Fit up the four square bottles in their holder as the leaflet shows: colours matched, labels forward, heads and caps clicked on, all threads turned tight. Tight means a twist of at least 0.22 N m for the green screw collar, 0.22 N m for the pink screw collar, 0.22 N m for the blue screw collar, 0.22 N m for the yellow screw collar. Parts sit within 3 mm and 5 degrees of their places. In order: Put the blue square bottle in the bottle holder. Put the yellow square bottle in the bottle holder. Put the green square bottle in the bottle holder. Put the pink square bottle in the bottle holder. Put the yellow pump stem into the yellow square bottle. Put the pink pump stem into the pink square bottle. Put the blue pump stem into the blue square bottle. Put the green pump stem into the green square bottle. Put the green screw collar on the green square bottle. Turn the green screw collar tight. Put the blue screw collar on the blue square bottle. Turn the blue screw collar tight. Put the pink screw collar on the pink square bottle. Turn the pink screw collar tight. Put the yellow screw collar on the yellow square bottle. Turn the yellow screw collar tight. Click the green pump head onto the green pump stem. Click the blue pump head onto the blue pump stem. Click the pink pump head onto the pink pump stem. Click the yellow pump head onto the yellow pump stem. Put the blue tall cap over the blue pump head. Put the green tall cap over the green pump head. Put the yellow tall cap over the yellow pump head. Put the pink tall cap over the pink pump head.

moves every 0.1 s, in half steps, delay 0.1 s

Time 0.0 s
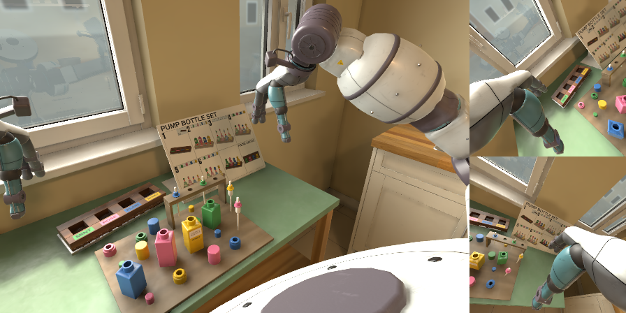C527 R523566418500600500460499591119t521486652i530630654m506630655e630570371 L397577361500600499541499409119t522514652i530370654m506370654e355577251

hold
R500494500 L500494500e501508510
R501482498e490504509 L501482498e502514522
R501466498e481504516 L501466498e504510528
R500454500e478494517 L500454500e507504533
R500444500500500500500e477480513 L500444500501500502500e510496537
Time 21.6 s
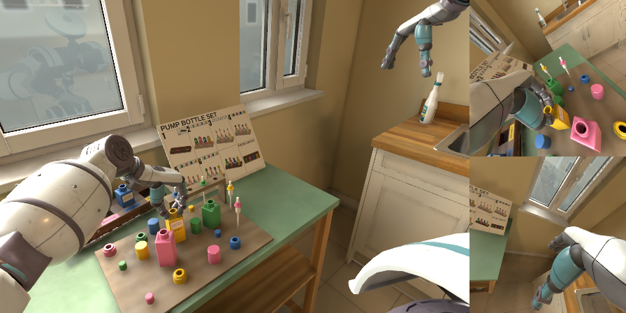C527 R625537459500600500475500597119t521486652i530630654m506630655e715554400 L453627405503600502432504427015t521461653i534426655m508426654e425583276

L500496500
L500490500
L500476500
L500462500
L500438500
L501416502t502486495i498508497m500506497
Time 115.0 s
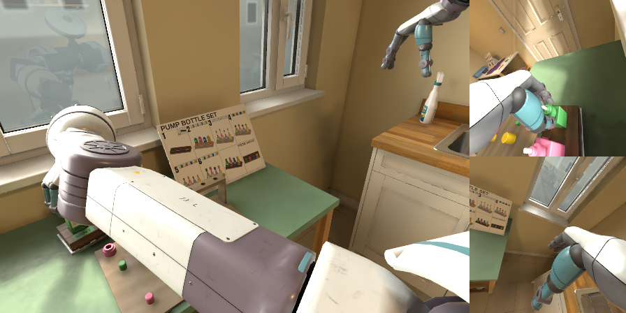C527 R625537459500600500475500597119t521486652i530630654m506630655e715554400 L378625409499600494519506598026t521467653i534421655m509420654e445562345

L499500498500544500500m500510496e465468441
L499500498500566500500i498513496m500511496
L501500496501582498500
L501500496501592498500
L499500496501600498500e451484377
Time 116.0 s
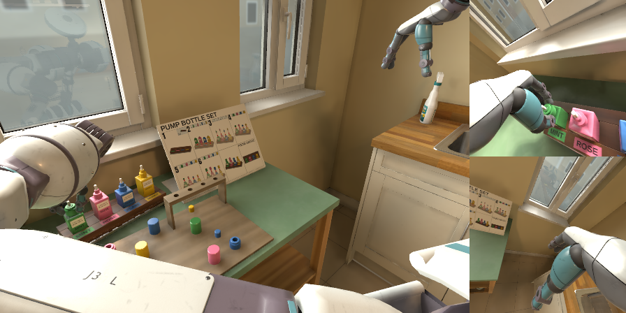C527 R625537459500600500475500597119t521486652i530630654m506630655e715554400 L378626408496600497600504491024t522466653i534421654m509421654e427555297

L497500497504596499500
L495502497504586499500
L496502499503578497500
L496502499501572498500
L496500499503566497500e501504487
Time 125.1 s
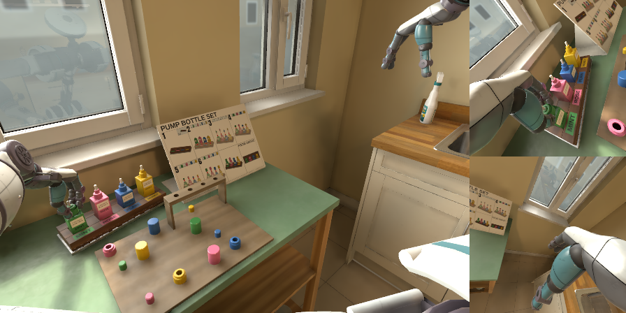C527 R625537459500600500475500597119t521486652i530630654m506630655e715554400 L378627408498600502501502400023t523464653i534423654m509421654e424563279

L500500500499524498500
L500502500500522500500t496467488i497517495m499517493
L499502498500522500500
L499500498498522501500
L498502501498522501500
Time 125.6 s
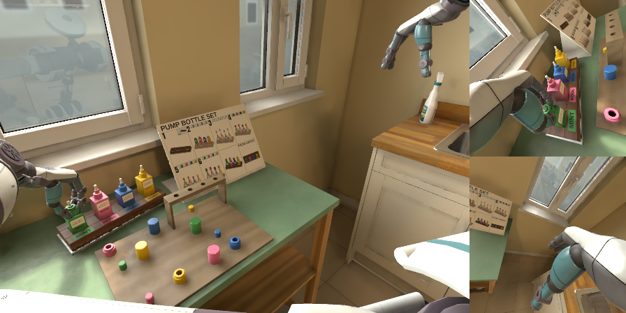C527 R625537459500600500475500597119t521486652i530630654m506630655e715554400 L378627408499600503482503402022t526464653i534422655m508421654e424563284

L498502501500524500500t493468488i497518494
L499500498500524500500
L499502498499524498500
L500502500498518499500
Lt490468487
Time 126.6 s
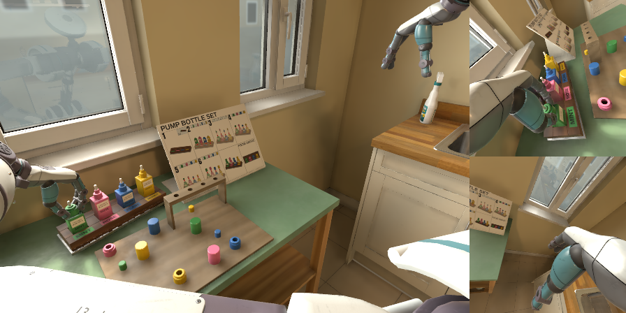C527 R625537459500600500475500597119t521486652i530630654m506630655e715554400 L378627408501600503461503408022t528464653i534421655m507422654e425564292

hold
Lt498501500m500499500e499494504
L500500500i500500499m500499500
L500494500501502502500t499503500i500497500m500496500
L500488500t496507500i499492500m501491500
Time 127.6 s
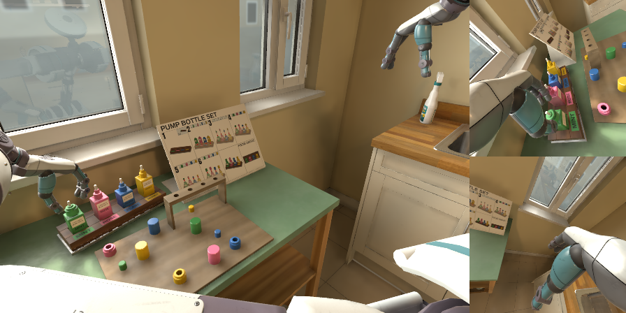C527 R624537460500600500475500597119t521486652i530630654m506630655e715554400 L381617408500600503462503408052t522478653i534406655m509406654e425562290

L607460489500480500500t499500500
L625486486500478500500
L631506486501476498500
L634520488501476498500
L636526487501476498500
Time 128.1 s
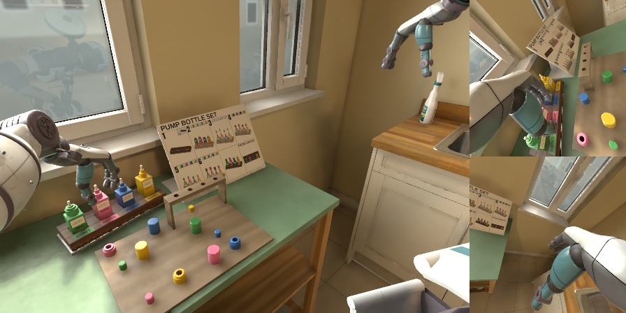C527 R625537459500600500475500597119t521486652i530630654m506630655e715554400 L409611405498600502480502402052t521478653i534406655m509406654e424562271

L636526487501476498500
L635526485501476498500
L633526486499476498500
L634526488499476498500
L636526489501476498500e499490517
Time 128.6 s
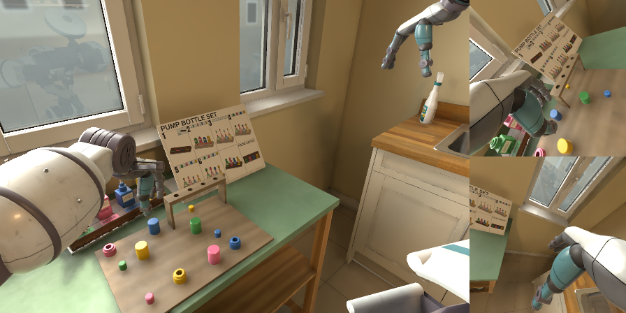C527 R625537459500600500475500597119t521486652i530630654m506630655e715554401 L444618402498600502502502400052t521478653i534406655m509406654e425566262

Re503496495 L636526487501476498500e498484530
Re503498495 L634528488499478498500e496480547
L629534487499478498500e499482565
L623538488499478498500e502478581
L615546489500478500500
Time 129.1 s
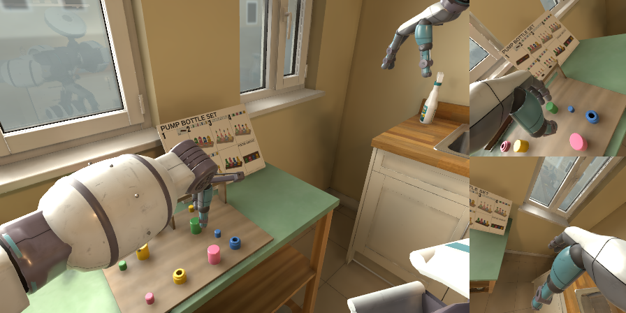C527 R625537459500600500475500597119t521486652i530630654m506630655e715554400 L479625399498600503523504403052t521478653i534406655m509406654e424563271

L595556492500482500500
L573562494499488498500
L542560495499492498500
L520548497
L504526499
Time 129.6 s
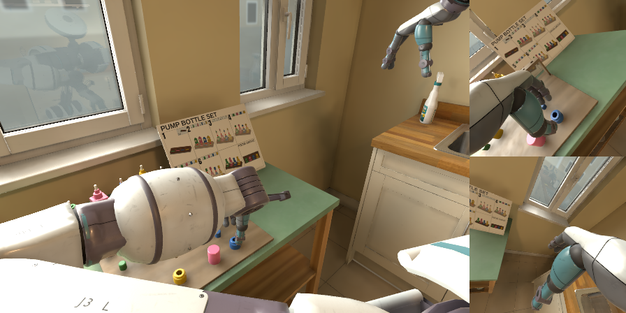C527 R625537459500600500475500597119t521486652i530630654m506630655e715554400 L498639397497600503536504407052t521478653i534406655m509406654e425561292

L500508500
hold
L500500500
L500504500t500498500i500502500m500501500
L498518501t500495500i500506500m500504500e502498506
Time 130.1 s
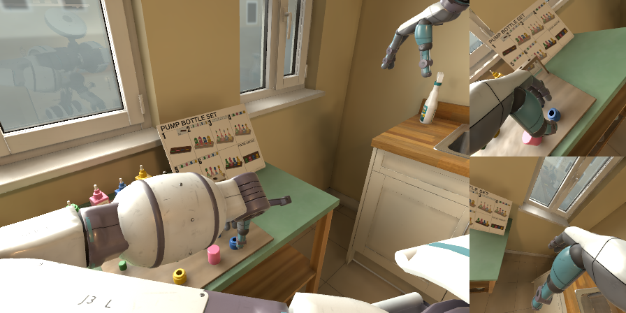C527 R625537459500600500475500597119t521486652i530630654m506630655e715554400 L498641397498600503535504407052t521478653i534406655m509406654e425562293

L496534501t500495500
L498538501t500496500i500506500m500504500
L499534498t500496500i500506500m500504500
L500518500t500496500i500506500m500504500
Lt500496500i500506500m500504500
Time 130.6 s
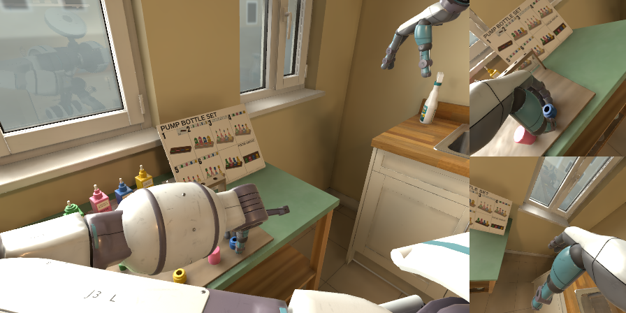C527 R625537459500600500475500597119t521486652i530630654m506630655e715554400 L498649397498600503535504406038t521472653i534415655m509412654e425564294

Lt500496500i500506500m500504500
Lt500495500i500506500m500504500
Lt500495500i500506500m500504501
Lt500499500i500501500m500504501
Lm500505500
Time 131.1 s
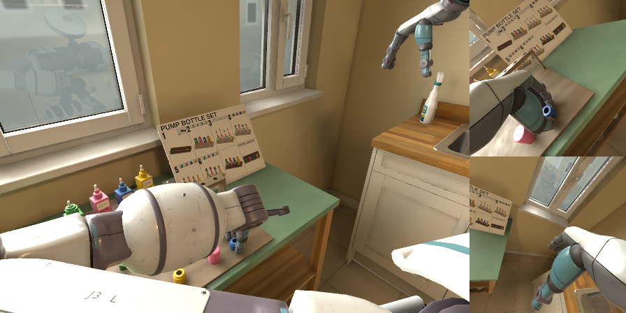C527 R625537459500600500475500597119t521486652i530630654m506630655e715554400 L498649397498600503535503406030t521471654i534423655m509418655e425564295

Lm500506499
Lm500506499
Lt501492499i499504499m500502499
Lt501483497i499508498m500504498
Lt502475493i498511496m499508496
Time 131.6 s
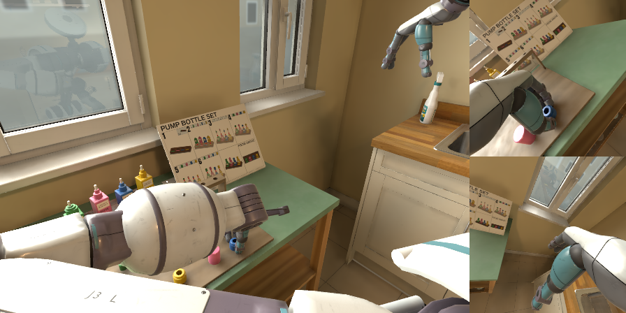C527 R625537459500600500475500597119t521486652i530630654m506630655e715554400 L498649397498600503535503406027t521471654i534424655m509423655e425564295

L498500501t502473493i498512496m499510496
L499494502i498513496m499511496
L494478502
L488462501501494502500m500512495
L461450502501478502500e498484486
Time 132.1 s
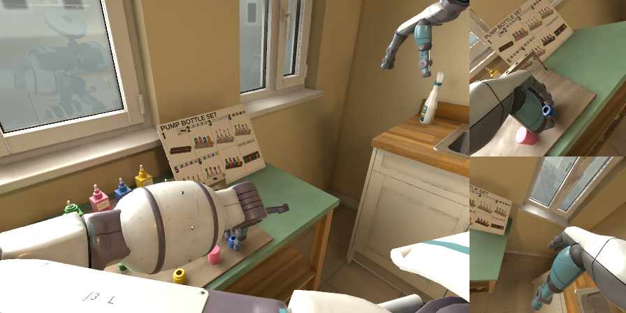C527 R625537460500600500475500597119t521486652i530630654m506630655e715554400 L497646398498600503536504407024t521467653i534424655m509423654e425564294

L431446507500460500500e497482482
L403446510500446500500e499484482
L389454512500436500500e499486490
L383460512498432501500e500486500
L384464516499432502500e501486512
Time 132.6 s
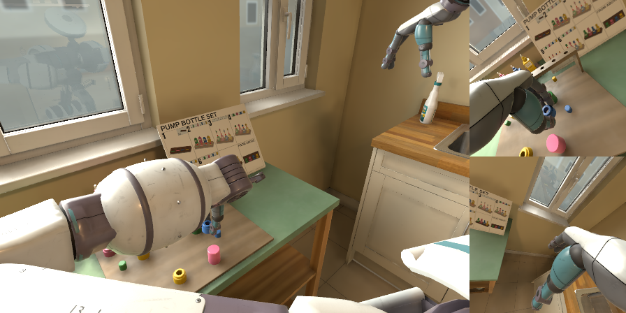C527 R625537459500600500475500597119t521486652i530630654m506630655e715554400 L476633399497600502571504430024t521468653i534424655m509423654e425560289

L386464522499432502500e506482529
L390464529499432502500e507482542
L392464536499432502500e511480555
L396468544499434502500e514482565
L399466553499434504500e520478580
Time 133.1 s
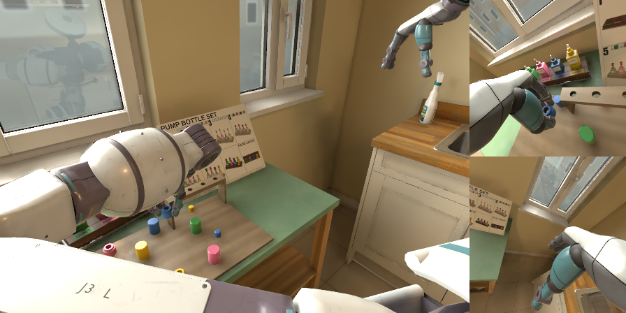C527 R625537459500600500475500597119t521486652i530630654m506630655e715554400 L447624406496600500598503483024t521468653i534424655m509423654e426556295

L403466560499432504500e525478589
L407466568499432502500e532480601
L411466575499434502500e541484611
L417472575499436502500e551480617
L421474574499440504500e560476620
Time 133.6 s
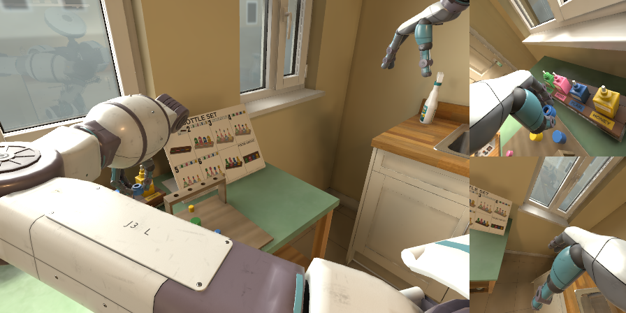C527 R625537459500600500475500597119t521486652i530630654m506630655e715553400 L422616422497600496591504541024t521468653i534424655m509423654e433551318

L428472570499446504500e567478614
L438482559501452504500e567498612
L447494550501460504500
L463504537501470504500
L477516523501482504500
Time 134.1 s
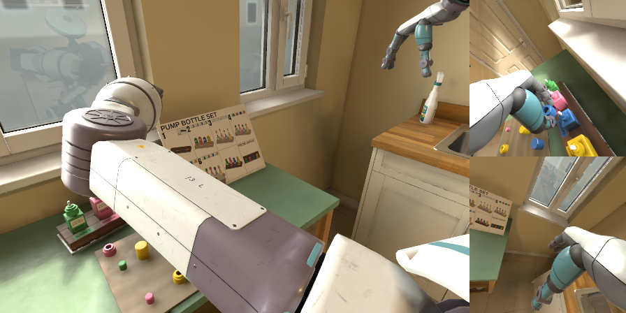C527 R625537459500600500475500597119t521486652i530630654m506630655e715554400 L406611437499600495565505576024t521468653i534424655m509423654e449550347

L488514510501492504500
hold
hold
hold
L500504500500500506500t504475493
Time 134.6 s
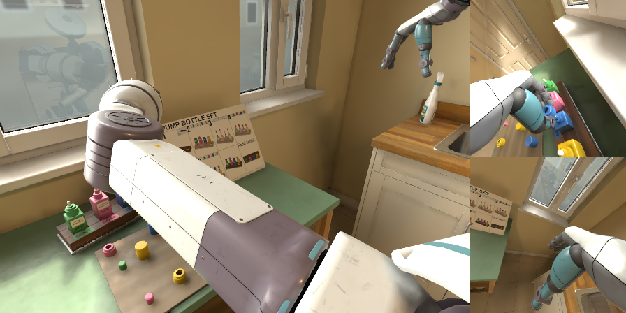C527 R625537459500600500475500597119t521486652i530630654m506630655e715554400 L404613439497600495561506579024t521468653i534424655m509423654e453553354

L500512500498500509500
L502522499500500506500
L502528499
L500528500
L498524501
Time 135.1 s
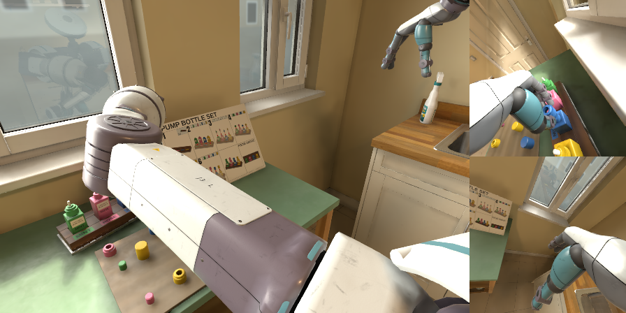C527 R625537459500600500475500597119t521486652i530630654m506630655e715554400 L404618439493600495561508579024t522468653i534424655m509423654e453554353

L500520500
L500516500
L500514500
L500516500
L500516500e501502504
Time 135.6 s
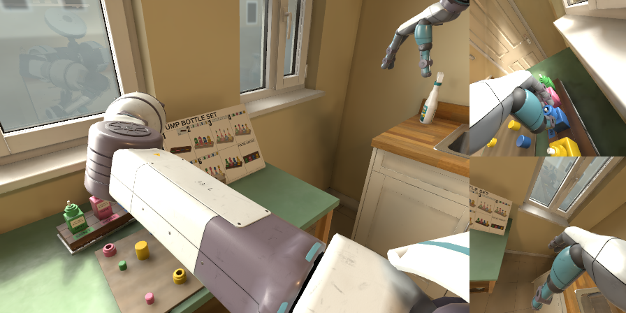C527 R625537459500600500475500597119t521486652i530630654m506630655e715554400 L404623439493600495561508579024t522468653i534424655m509423654e453557353

L500514500
L500508500
hold
hold
hold
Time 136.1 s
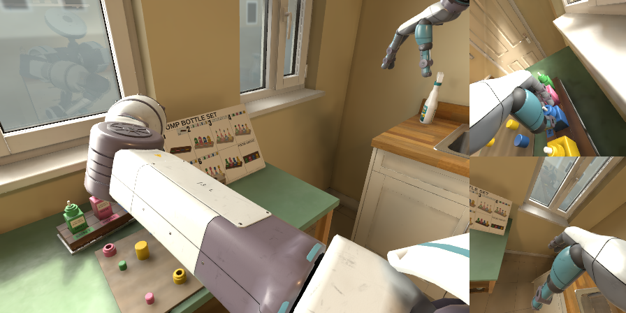C527 R625537459500600500475500597119t521486652i530630654m506630655e715554401 L404625439493600495561508579024t522468653i534424655m509423654e453558353

L500502500500516500500
L500504500500536500500t501475493m499511496
L500504500500564500500e447476430
L498504499500586500500
L498504499500602500500e431478386
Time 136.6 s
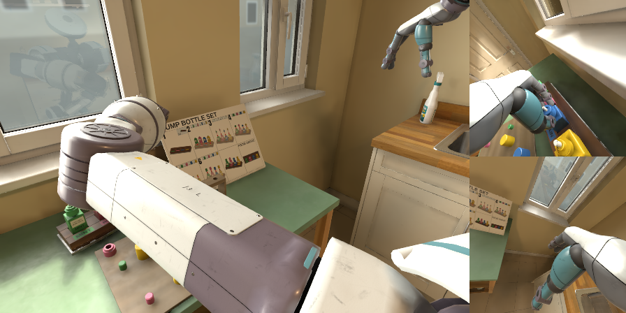C527 R625537459500600500475500597119t521486652i530630654m506630655e715554400 L403625439492600497583508556024t522468653i534424655m509423655e447555346

L499506498500608500500
L499506498502610499500e439496372
L498506499501608498500
L498506499501604498500
L498506499501600498500e467522405
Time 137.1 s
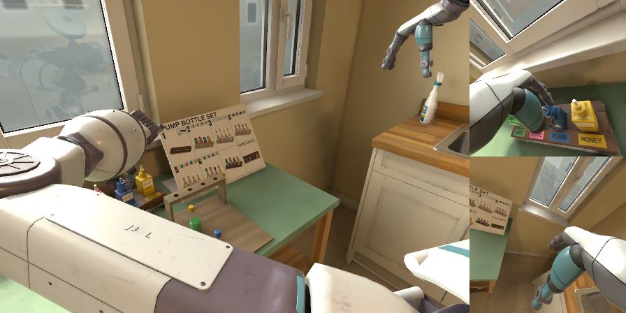C527 R625537459500600500475500597119t521486652i530630654m506630655e715554401 L404625439494600503593507465024t522468653i534424655m509423655e432552316

L498506499503592497500
L498506501503580497500
L498506499503572497500e490516465
L498506501501566498500
L498506501501560498500
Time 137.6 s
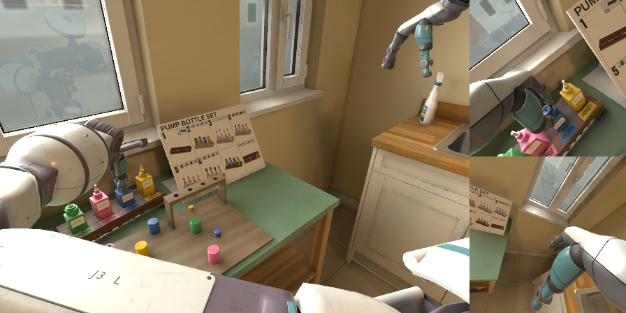C527 R625537459500600500475500597119t521486652i530630654m506630655e715554400 L404626439499600505545505411024t521467653i534424655m509423655e427557300

L498506501501558498500
L498504501501560498500
L498506501501562498500
L498506501499566498500
L498506501499570498500
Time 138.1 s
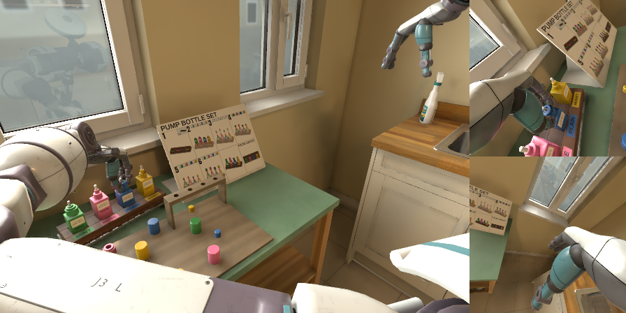C527 R625537459500600500475500597119t521486652i530630654m506630655e715554400 L404626439503600505493506400024t521467653i534424655m509423655e427562301

L499506502499576498500
L499506502499578498500
L499506502498574499500
L501506502498560499500
L501506502498542499500
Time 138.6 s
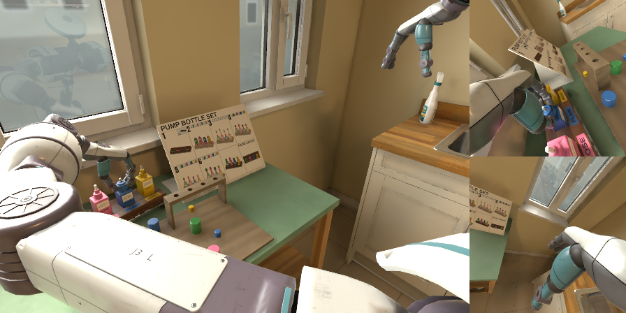C527 R625537459500600500475500597119t521486652i530630654m506630655e715554400 L404625439507600502434506426024t521467653i534424655m509423655e433569322

L501504502498522501500
hold
hold
hold
Lt501480495i498511496m499509496
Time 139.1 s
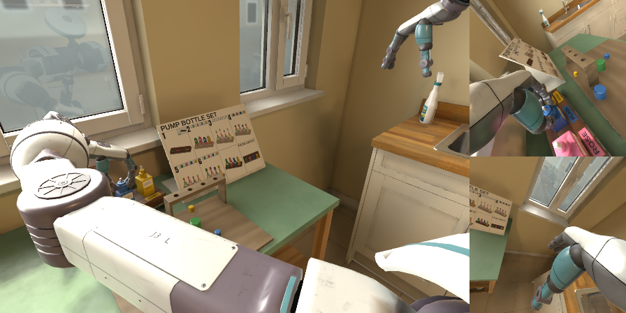C527 R625537459500600500475500597119t521486652i530630654m506630655e715554400 L404626439507600501424506435024t521468653i534425655m509423655e438570333

L500504500500498500500t500492499i499504499m500504499
L500502500t500501500i500499500m500499500
L498502501500496500500
L501502502500496500500i500499500m500499500
L500500500500492500500t500500499i500499500m500499500
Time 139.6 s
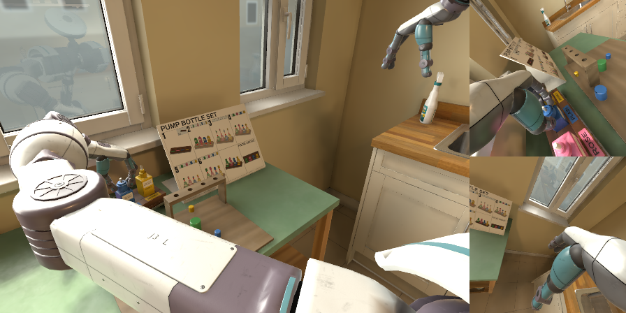C527 R625537459500600500475500597119t521486652i530630654m506630655e715554400 L404626439507600501425506434028t521470654i535423655m509421655e438570332

L498498501501482502500t500502500i500497500m500497500e482490459
L498498499501468504500t500505500i499492500m500492500
L499498496501448504500t500508500i500486499m500489499
L501500496501430504500t500505500i499490500m500493500
L501498498503424503500t500501500i500496500m500497500e466474399
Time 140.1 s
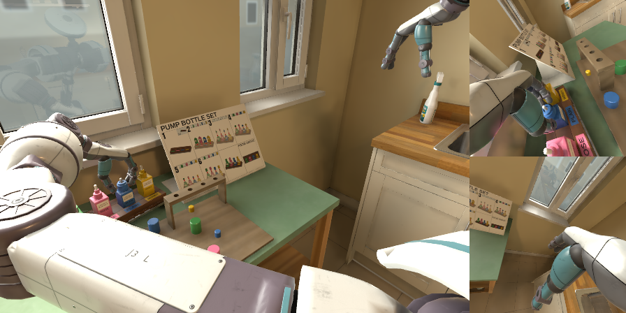C527 R625537459500600500475500597119t521486652i530630654m506630655e715554400 L404626439504600501448503415044t521476653i534412655m509411654e432568320

L501498498503428503500t500498500
L504500499503434503500t500497500
L502500501502436501500
L502500501502438501500t500499500
L500498500502438501500
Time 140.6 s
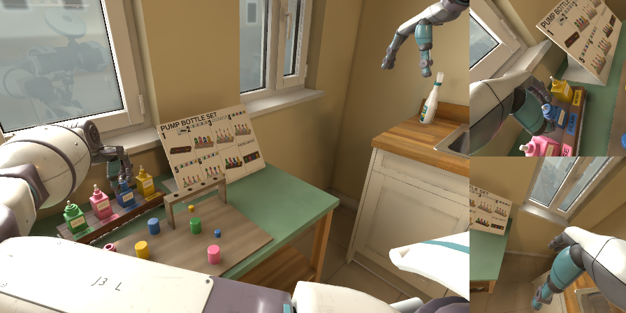C527 R625537459500600500475500597119t521486652i530630654m506630655e715554400 L404626439499600502507502400044t521474653i534410655m509410655e427562301

L502500499502436501500e502476493
L502500499501434502500
L502498501501430502500e503496520
L501498502501422502500
L499502502499412502500
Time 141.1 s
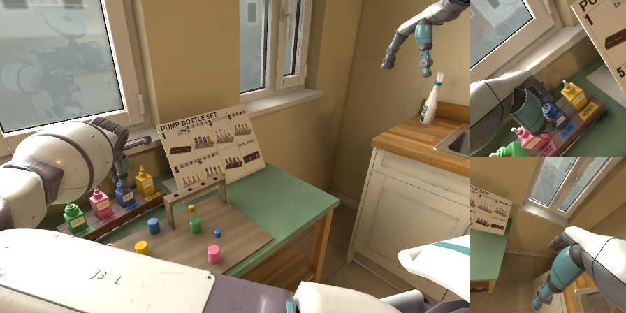C527 R625537459500600500475500597119t521486652i530630654m506630655e715554400 L404625439498600502562503422044t521474653i534410655m509410655e427558301

L501498504499404502500
L501500504499398502500e534482601
L501500504497396503500
L501498504497396503500
L502500501497396503500e560492625
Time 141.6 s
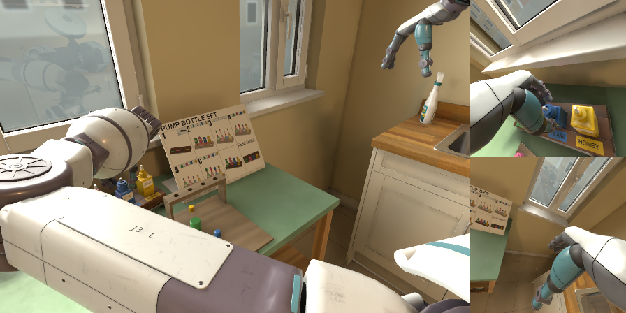C527 R625537459500600500475500597119t521486652i530630654m506630655e715554400 L404625439496600500600504498044t521474653i534410655m509410655e433556320

L501500502497398503500
L501498502496402501500
L502502501496418501500e567522600
L502502501496440501500
L502498499496464501500
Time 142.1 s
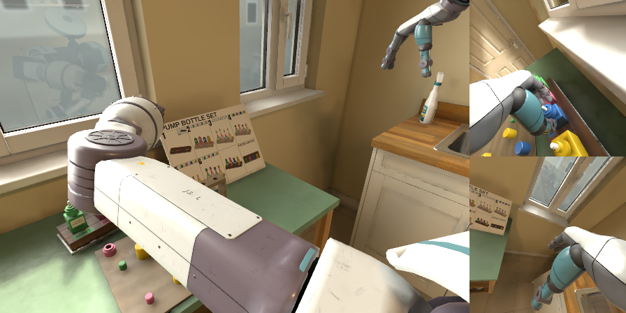C527 R625537459500600500475500597119t521486652i530630654m506630655e715554400 L404625439497600497569505572044t521474653i534410655m509410655e448558348

L501500498496484501500
L502498499498496501500
hold
L500500500
Lt500496500i500504500m500504500
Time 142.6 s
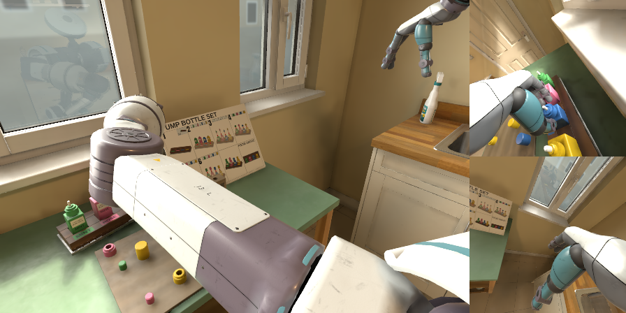C527 R625537459500600500475500597119t521486652i530630654m506630655e715554400 L404625439497600495561506579044t521474653i534410655m509410655e453560354

L498500501500502500500t500495500i500506500m500505500
L498500501500504500500t500495500i500506500m500505500
Lt500496500i500506500m500505500
Lt500496500i500506500m500505500
Lt500496500i500506500m500505500
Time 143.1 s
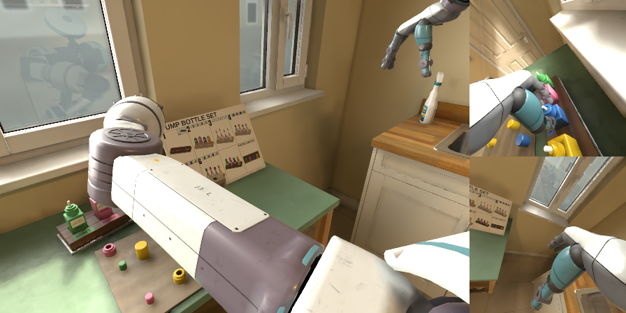C527 R625537459500600500475500597119t521486652i530630654m506630655e715554400 L404625439497600495562506578030t521468653i534418655m509417655e452560354

Lt500501500i499501500m500505500
Lt500499499i499502499m500501499
L500500500500508500500t501489497i499506498m500503498
L502500499500522500500t502480495i499510497m500506497
L500498500500546500500t502478494i499511497m500508497
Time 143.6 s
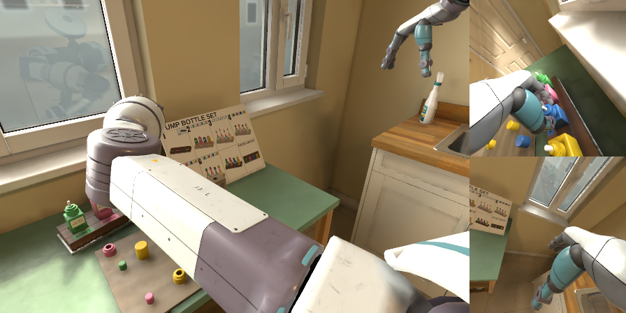C527 R625537459500600500475500597119t521486652i530630654m506630655e715554400 L404625439497600495565506575026t521467653i534421655m509420654e452560353

L499498498500574500500m499509497e441474417
L499498496501596498500t502479494i498512496
L500500494501606498500t502478494i498513496m499510496e430478374
L501500496501610498500
L501500498503612497500
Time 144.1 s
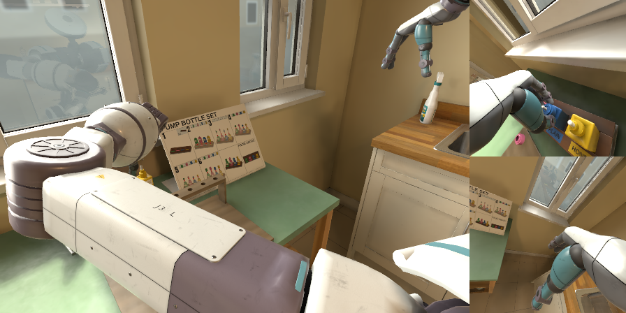C527 R625537459500600500475500597119t521486652i530630654m506630655e715554400 L404625439495600497599505510024t522466653i534421655m508421654e438555332

L499502496503610497500e452514379
L497500497503608497500
L499500496503600497500e476506413
L497500497503586497500
L498498499503576497500
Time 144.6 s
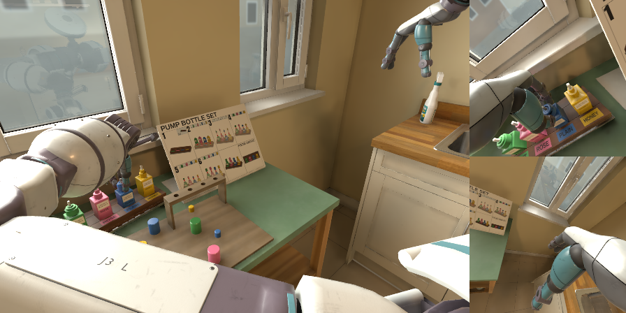C527 R624537459500600500475500597119t521486652i530630654m506630655e715554400 L404626439496600500567503426024t522466653i535421655m508421654e428557305

L498500499503570497500
L496500501501566498500
L496500499501562496500e499512502
L498500501501560496500
L498498501501554498500
